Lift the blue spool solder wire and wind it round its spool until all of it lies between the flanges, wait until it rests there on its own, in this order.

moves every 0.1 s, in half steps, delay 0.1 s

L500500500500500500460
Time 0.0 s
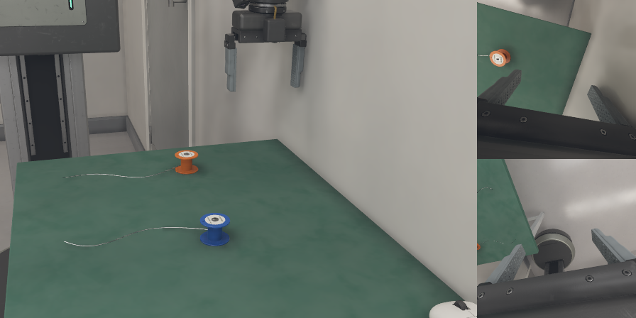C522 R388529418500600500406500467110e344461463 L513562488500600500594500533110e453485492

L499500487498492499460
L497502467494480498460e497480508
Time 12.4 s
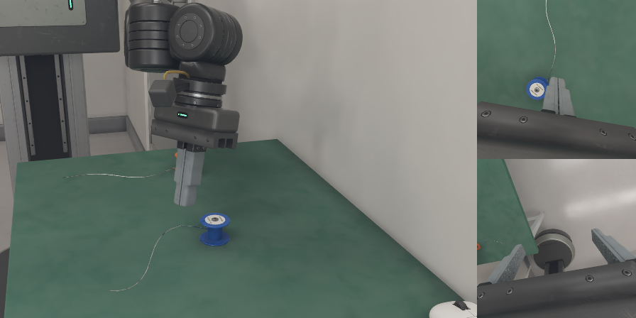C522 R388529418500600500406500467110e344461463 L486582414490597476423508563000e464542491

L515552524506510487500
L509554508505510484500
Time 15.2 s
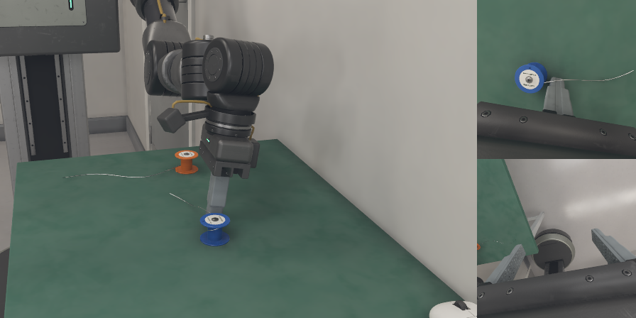C522 R388529418500600500406500467110e344461463 L493594422488598485476512596000e472556499

L460502469494510472500
L474500459500510471500
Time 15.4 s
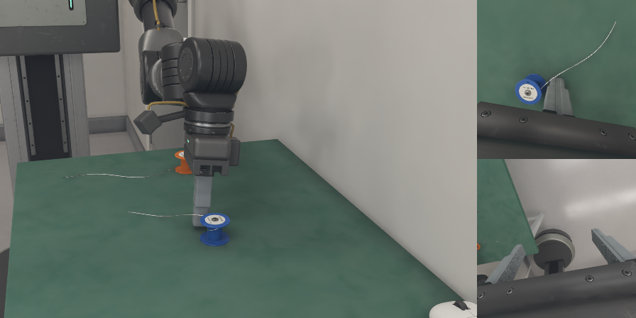C522 R388529418500600500406500467110e344461463 L489594420497598482480517597000e468561500

L487498454506512473500
L500496452510512473500
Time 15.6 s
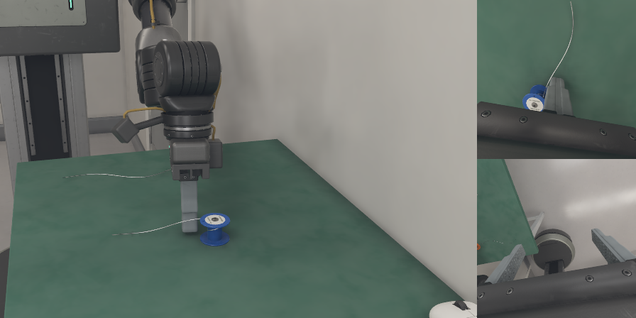C522 R388529418500600500406500467110e344461463 L487594415506598482486519597000e467560499

L506498454511512476500
L515496455501512477500
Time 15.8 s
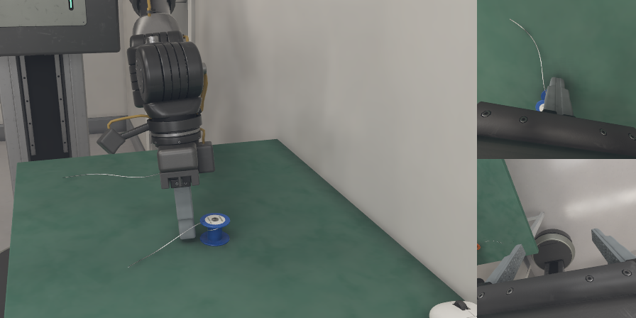C522 R388529418500600500406500467110e344461463 L487594411514598486491515598000e466552495

L524494456488514478500
L539496459480514482500
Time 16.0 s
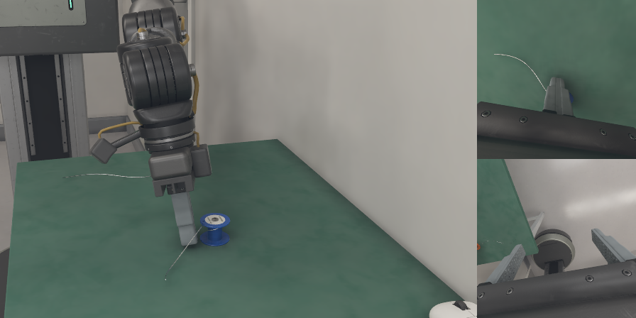C522 R388529418500600500406500467110e344461463 L488593407521597485496516599000e464542491

L550498463479516489500
L564498475482514495500
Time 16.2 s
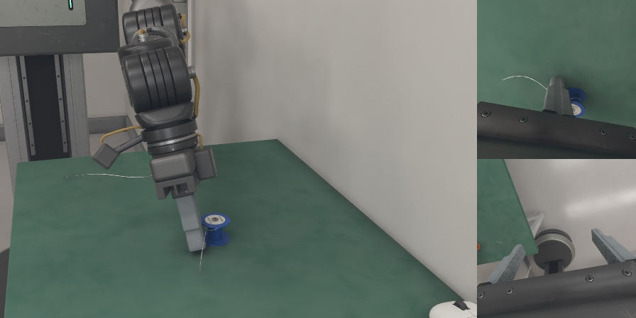C522 R388529418500600500406500467110e344461463 L492593403525594478502522597000e465541491

L566500490488512504500
L559500519500508514500
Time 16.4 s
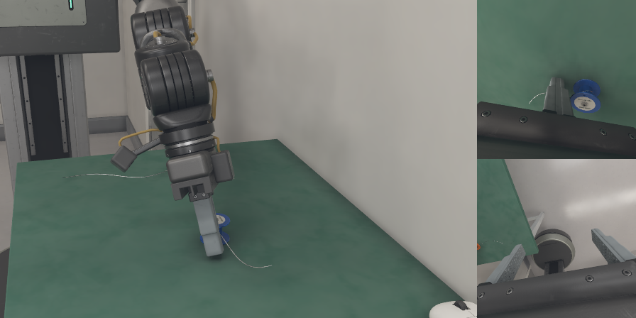C522 R388529418500600500406500467110e344461463 L498593400525593471507528596000e468542492

L541502546512506525500
L521504559520504532500
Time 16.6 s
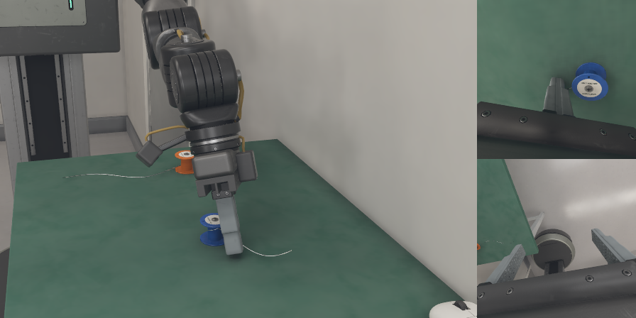C522 R388529418500600500406500467110e344461463 L504593403519594472508527596000e472541493

L505504558521502533500
L497502548516502530500
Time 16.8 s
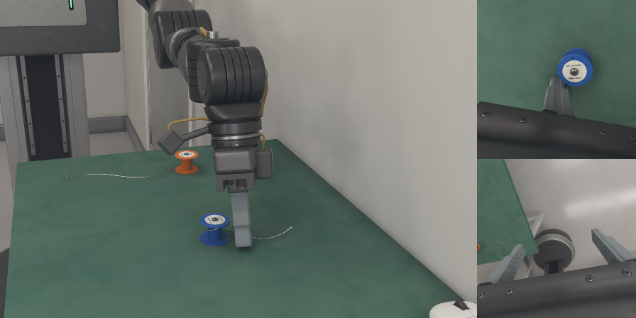C522 R388529418500600500406500467110e344461463 L506594409508597478507521597000e476542494

L496500538512502525500
L498500529510502518500
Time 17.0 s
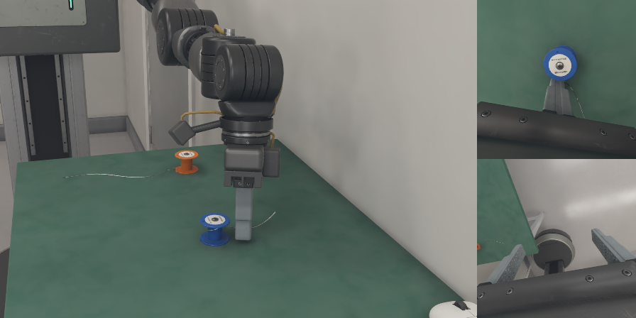C522 R388529418500600500406500467110e344461463 L505594413498599483506517598000e478541495

L497498522508502513500
L496500514505502508500
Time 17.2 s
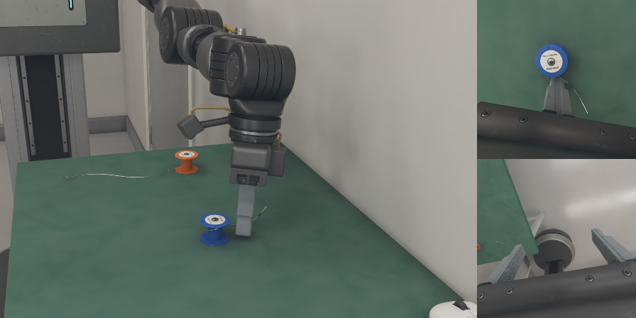C522 R388529418500600500406500467110e344461463 L505594415493599486505514599000e480541495

hold
hold
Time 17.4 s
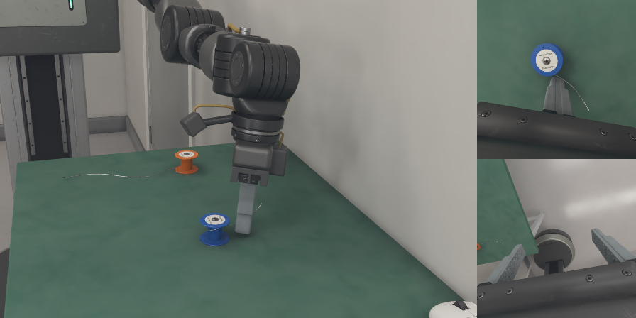C522 R388529418500600500406500467110e344461463 L505594417490599487506513599000e481541495

hold
L493498510506492506500
L486498522511486512500
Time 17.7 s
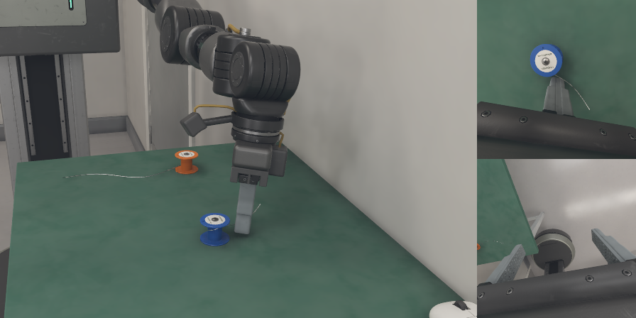C522 R388529418500600500406500467110e344461463 L505594417490599487506513599000e480541496

L473500527512478515500
L459502526510472511500
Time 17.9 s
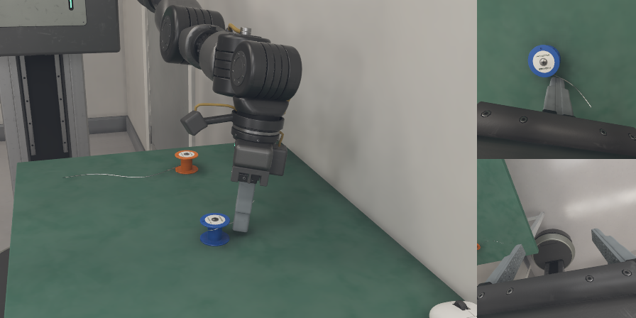C522 R388529418500600500406500467110e344461463 L504593418487599490501510599000e480541496

L451502516501470503500
L452500504492470495500
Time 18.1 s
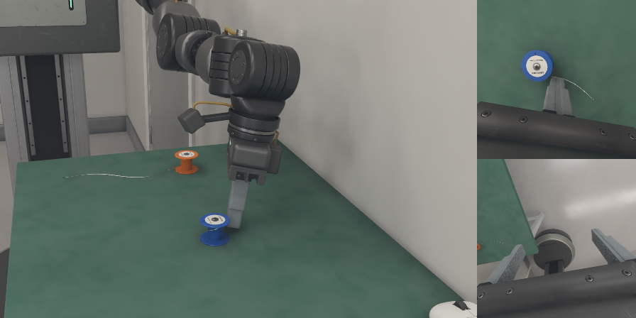C522 R388529418500600500406500467110e344461463 L500594421484598492491507599000e478546496

L453500495489470488500
L454498487489470483500
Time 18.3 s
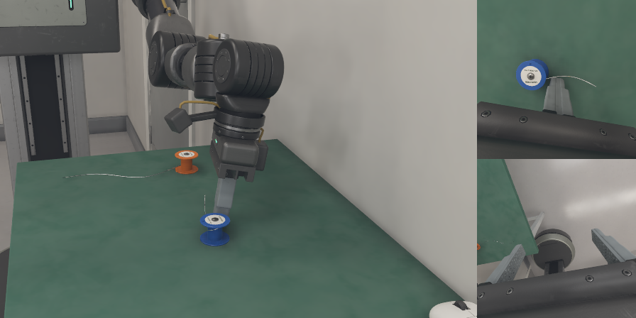C522 R388529418500600500406500467110e344461463 L496594422486598488482509598000e473555498

L458500477493470481500
L464502467496470481500
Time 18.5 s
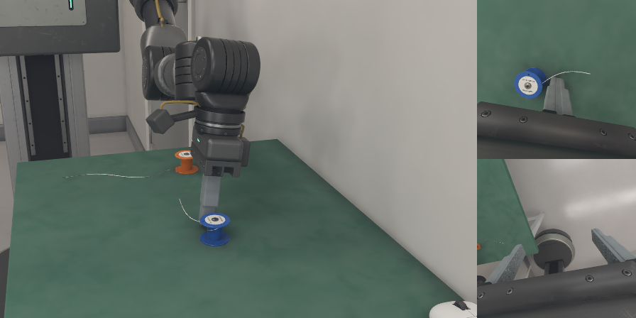C522 R388529418500600500406500467110e344461463 L491593421493598484472514595000e469560500

L475500458501470479500
L490498453506470480500
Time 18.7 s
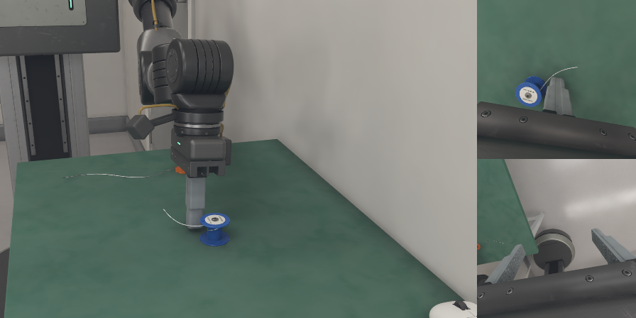C522 R388529418500600500406500467110e344461463 L487594418501598482464517592000e467561500

L506498454506470483500
L518498457501470484500
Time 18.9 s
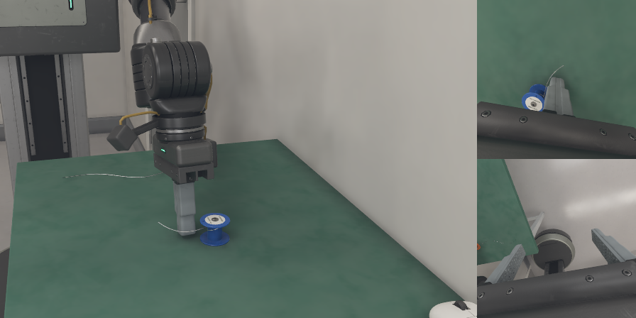C522 R388529418500600500406500467110e344461463 L486594413509598484456518588000e466554496

L525496461490470486500e492428476
L531496460477472487500
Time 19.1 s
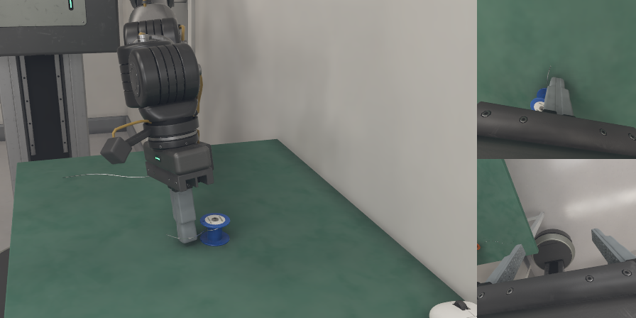C522 R388529418500600500406500467110e344461463 L487594409516598487448519583000e464544492

L540498457469478492500
L550500456467484495500
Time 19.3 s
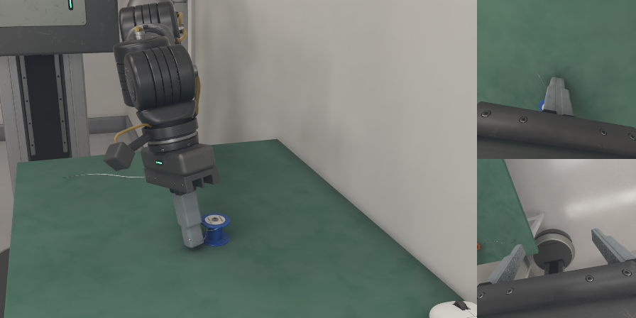C522 R388529418500600500406500467110e344461463 L490593405522596483441527576000e464540491

L560498477477492502500
L564500504491498511500
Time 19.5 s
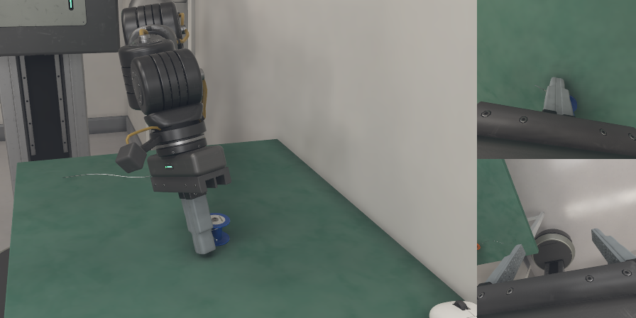C522 R388529418500600500406500467110e344461463 L495593401525593474437536569000e465540491

L561500530504502519500
L548502548512504525500
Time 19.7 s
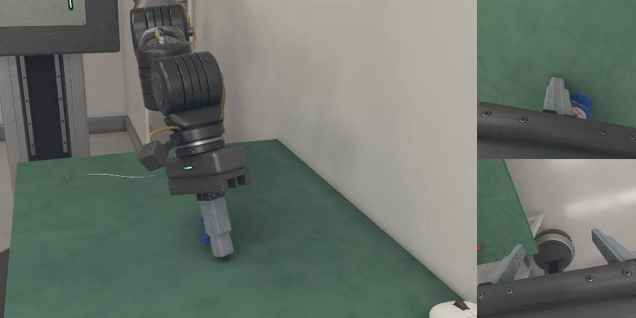C522 R388529418500600500406500467110e344461463 L501593401523593471435537567000e469540492

L525500550516504527500
L509500544515502524500
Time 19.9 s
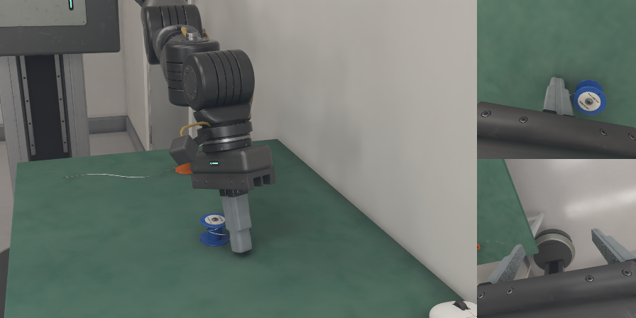C522 R388529418500600500406500467110e344461463 L506593405515595474434529569000e473540493

L495500533512502518500
L492500526510502514500
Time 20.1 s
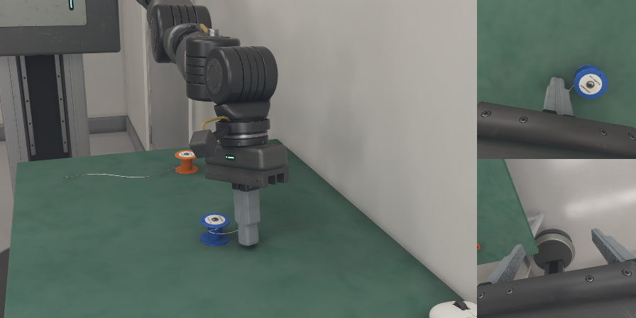C522 R388529418500600500406500467110e344461463 L507593409506597478432520571000e476539494

L493500514506500509500
hold
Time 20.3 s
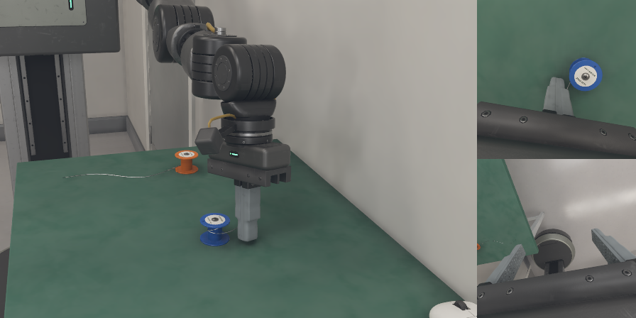C522 R388529418500600500406500467110e344461463 L506594412502598482432515572000e477540494

hold
hold
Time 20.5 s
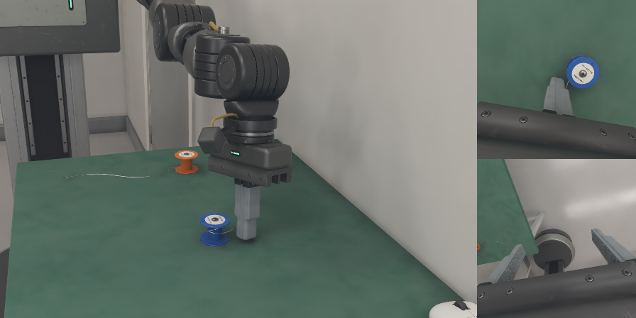C522 R388529418500600500406500467110e344461463 L506594413500599483431512572000e477539494

L498500513506492487500
L494502527513484477500
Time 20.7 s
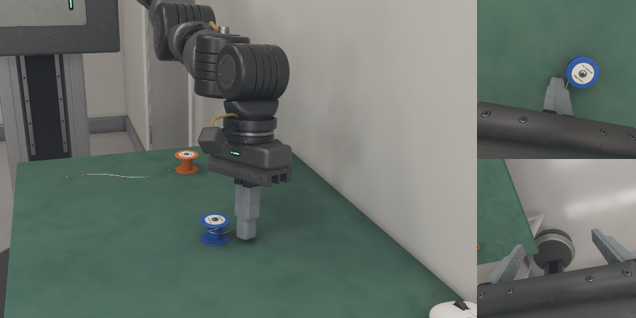C522 R388529418500600500406500467110e344461463 L506594413500599483431512572000e477539494

L480502535519478474500
L470500535521474478500
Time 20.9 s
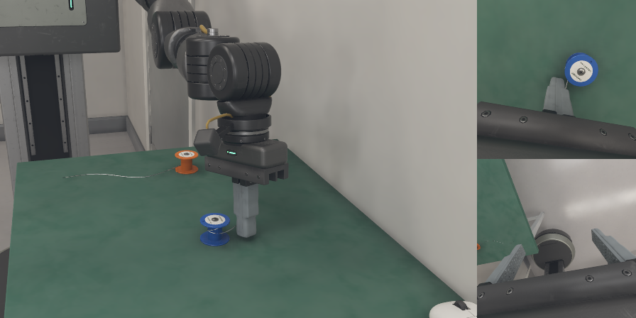C522 R388529418500600500406500467110e344461463 L506594415507599487429515569000e475544495

L463498531520474494500e483496494
L462502525518476509500
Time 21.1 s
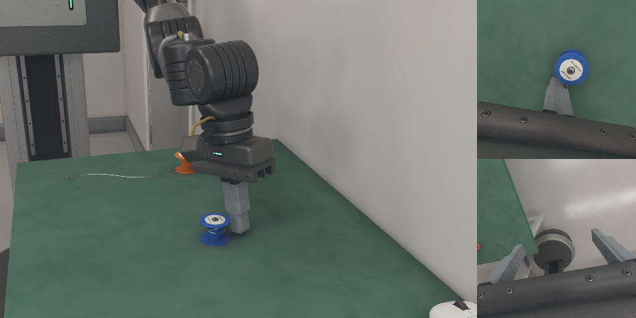C522 R388529418500600500406500467110e344461463 L503594418516599494425516564000e473546495

L465502513509478520500
L465502506500480522500
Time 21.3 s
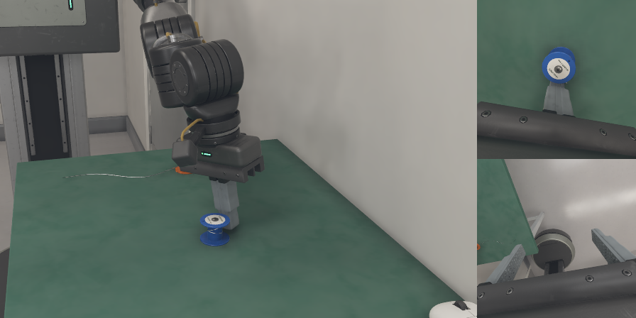C522 R388529418500600500406500467110e344461463 L500594421514599501419511558000e472545494

L469500499492482512500
L473500494487484501500
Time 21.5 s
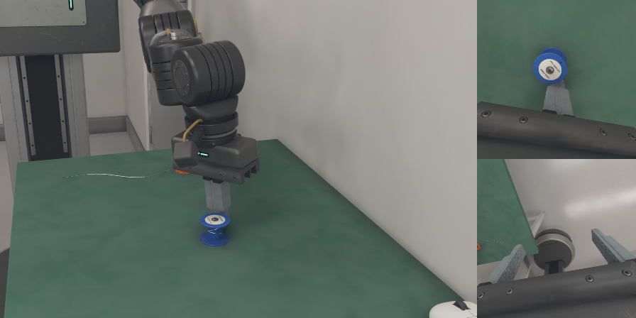C522 R388529418500600500406500467110e344461463 L496594421507600503415505552000e471543493

L477500487486486488500
L483498482485488479500
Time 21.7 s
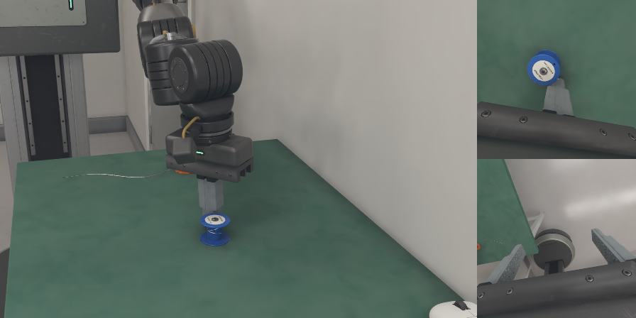C522 R388529418500600500406500467110e344461463 L494594421506600499412505547000e469547494

L488498478486490474500
L491498477488494475500
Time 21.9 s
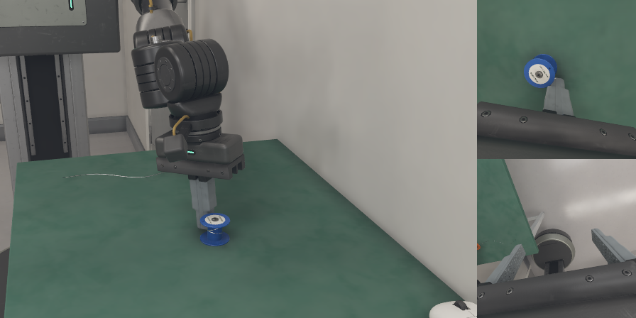C522 R388529418500600500406500467110e344461463 L492594419512599495410513543000e468550495

L493498481494498484500
L495498482
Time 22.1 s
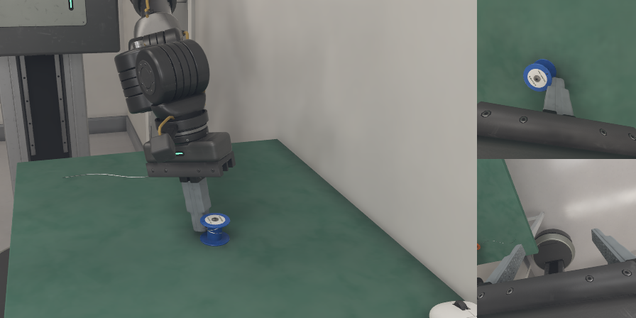C522 R388529418500600500406500467110e344461463 L491594417521597491411523539000e466552495

L495500485498500499500
L494500484
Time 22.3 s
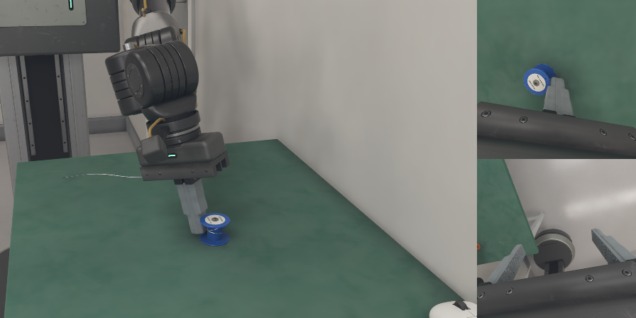C522 R388529418500600500406500467110e344461463 L491594415524597490412526539000e465551495

L494500487
L495498490500500500500
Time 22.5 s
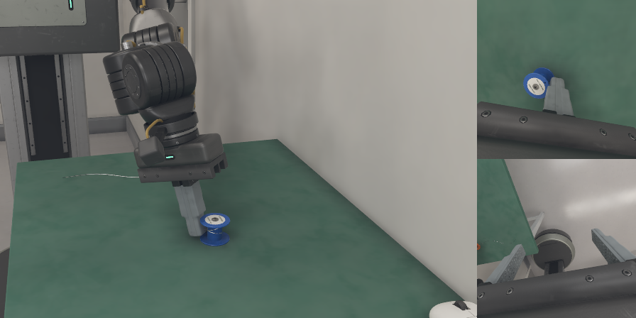C522 R388529418500600500406500467110e344461463 L490594414524597490412526539000e464549494

L497500493
L497498493
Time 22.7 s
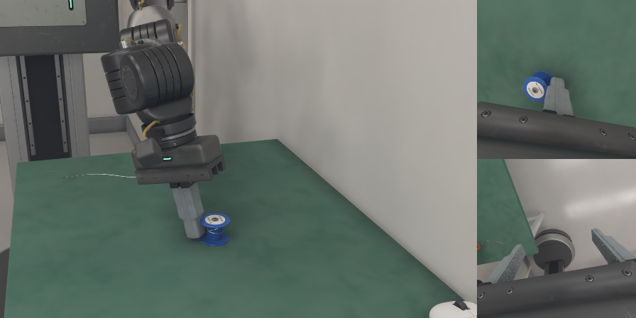C522 R388529418500600500406500467110e344461463 L489594413524597490412526539000e463547493

hold
hold
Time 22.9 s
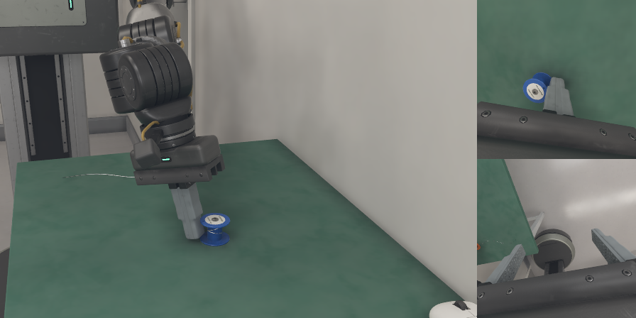C522 R388529418500600500406500467110e344461463 L489594412524597490412526539000e462546492

hold
L493498500
L486494500500502500500
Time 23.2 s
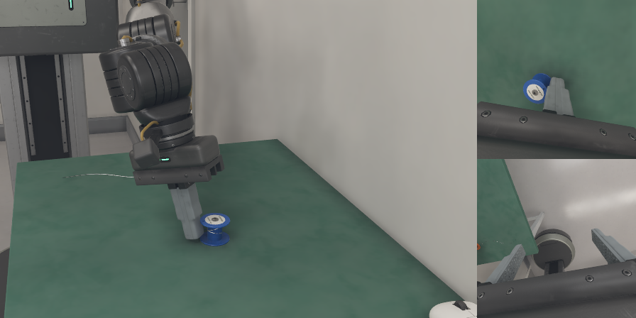C522 R388529418500600500406500467110e344461463 L489594412524597490412526539000e462546492

L481486500505512503500
L483476503508522505500
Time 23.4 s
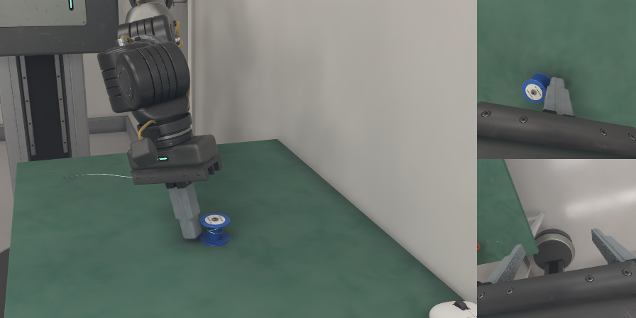C522 R388529418500600500406500467110e344461463 L488593412524597489412526539000e462546492

L486460510512530508500
L488448518511534509500
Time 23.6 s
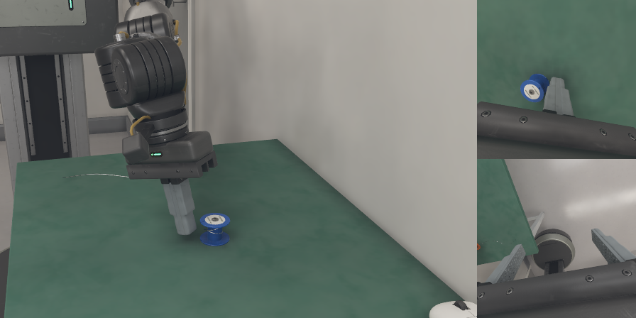C522 R388529418500600500406500467110e344461463 L486591412521597491414523546000e462545492

L491442528512536510500
L494448532511534509500
